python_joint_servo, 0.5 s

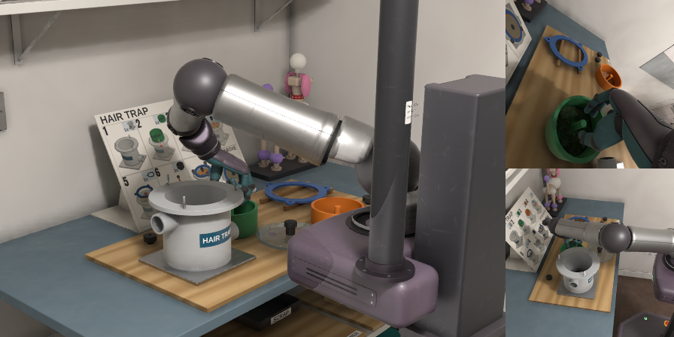R joints -37 69 -61 79 22 65 94, 580 -82 89, 0 0 -100, -33 -94 -1, 34, tips 15 22 125, 24 71 126, 6 72 125, -10 40 66, -21 39 60. Torso joints 729. Base. Camera -712 1014 685, 71 -64 -29, -67 -74 0
arm.servo_j([-0.641, 1.209, -1.067, 1.376, 0.387, 1.140, 1.647])
arm.gripper.move(0.034)
arm.move_thumb(0.015, 0.022, 0.125)
arm.move_index(0.024, 0.071, 0.126)
arm.move_middle(0.006, 0.072, 0.125)
arm.move_ring(-0.010, 0.040, 0.066)
arm.move_little(-0.021, 0.039, 0.060)
torso.move(0.729)
base.move(0.000, 0.000, 0.000)

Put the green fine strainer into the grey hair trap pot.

arm.servo_j([-0.631, 1.267, -1.044, 1.361, 0.409, 1.112, 1.668])
arm.gripper.move(0.035)
arm.move_middle(0.006, 0.071, 0.125)
